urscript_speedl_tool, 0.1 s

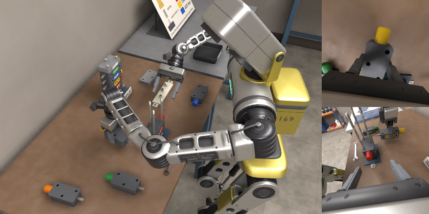R 17 886 1002, -34 54 -77, -91 0 41, 79. L -170 953 824, 1 100 0, 54 0 84, 56. Base. Camera 1856, 0 69 72, 100 0 0

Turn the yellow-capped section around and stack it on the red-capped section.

speedl(in_tool([0.000, 0.000, 0.000, 0.00, 0.00, 0.00]), a=5) # right
rq_move(72) # right
speedl(in_tool([-0.002, 0.008, -0.003, 0.03, 0.01, 1.75]), a=5) # left
rq_move(158) # left
set_base([0.000, 0.000, 0.00])
